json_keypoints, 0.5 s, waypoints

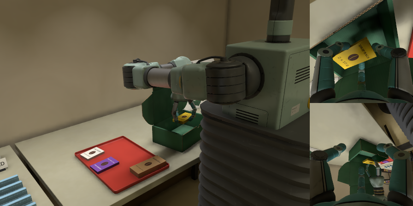R 338 -300 950, 29 38 -88, -28 91 30, 84, tips 0 -50 147, 43 25 146, -43 25 147. L 453 -54 892, -1 0 -100, -19 98 0, 60, tips 0 37 146, 34 -19 146, -33 -18 147. Base. Camera -340 762 1367, 72 -60 -33, -65 -76 -3
{"right": {"points": [303.1, -345.3, 1054.9, 352.7, -346.8, 933.9, 324.0, -252.2, 965.5], "thumb": [0.0, -49.8, 146.6], "index": [43.0, 25.0, 146.4], "middle": [-43.3, 25.4, 146.9]}, "left": {"points": [453.6, -54.2, 1012.0, 445.1, -14.5, 892.2, 460.7, -93.3, 891.9], "thumb": [0.0, 37.1, 146.0], "index": [34.4, -19.1, 146.4], "middle": [-33.4, -18.1, 146.8]}, "base": [0.0, 0.0, 0.000]}

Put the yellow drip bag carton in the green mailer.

{"right": {"points": [302.9, -344.7, 1054.7, 352.3, -346.4, 933.6, 323.6, -251.5, 965.3], "thumb": [0.0, -49.7, 146.5], "index": [42.9, 25.1, 146.9], "middle": [-43.2, 25.4, 147.0]}, "left": {"points": [454.7, -58.2, 976.9, 448.5, -25.7, 856.9, 460.2, -90.6, 856.9], "thumb": [0.0, 36.1, 146.0], "index": [18.1, -15.8, 142.3], "middle": [-16.6, -15.7, 142.8]}, "base": [-0.1, 0.0, 0.000]}
